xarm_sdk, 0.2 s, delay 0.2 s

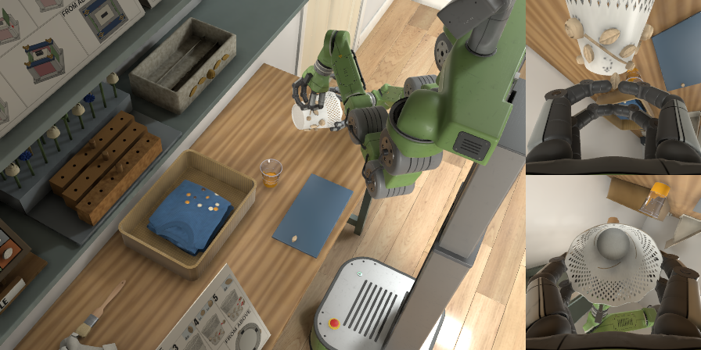R 437 -246 161, 57 81 14, -74 58 -35, 112, tips 18 -64 147, 18 64 147, -18 64 147, -18 -62 147. L 492 -134 252, 25 24 -94, -84 54 -9, 7, tips 18 13 131, 18 -10 131, -18 -6 129, -18 6 129. Base. Camera -22 1138 1606, 28 -55 -78, -87 -49 3
right.set_servo_cartesian([437.0, -246.1, 161.2, -68.3, 67.7, -14.7])
right.set_gripper_position(755)
right.move_thumb(18.4, -64.5, 147.0)
right.move_index(18.4, 63.5, 147.0)
right.move_middle(-18.4, 63.6, 147.0)
right.move_ring(-18.4, -62.3, 147.1)
left.set_servo_cartesian([491.9, -134.3, 252.4, -174.6, 19.8, -121.0])
left.set_gripper_position(49)
left.move_thumb(18.0, 13.2, 130.8)
left.move_index(18.4, -10.2, 131.2)
left.move_middle(-18.4, -5.8, 129.3)
left.move_ring(-18.4, 6.0, 129.4)
base.move(0.0, 0.0, 0.0)

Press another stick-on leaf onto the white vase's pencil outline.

right.set_servo_cartesian([436.8, -245.9, 161.8, -67.8, 67.6, -14.2])
right.set_gripper_position(654)
right.move_thumb(17.5, -37.5, 149.9)
right.move_index(20.4, 20.6, 147.9)
right.move_middle(-16.4, 21.6, 148.0)
right.move_ring(-16.4, -26.2, 148.1)
left.set_servo_cartesian([497.8, -148.6, 241.2, -173.5, 19.6, -123.5])
left.set_gripper_position(0)
left.move_thumb(18.3, 7.1, 128.0)
left.move_index(18.4, -0.7, 125.7)
left.move_middle(-18.4, -0.2, 126.3)
left.move_ring(-18.4, 0.6, 126.4)
base.move(-0.1, 0.0, 0.0)
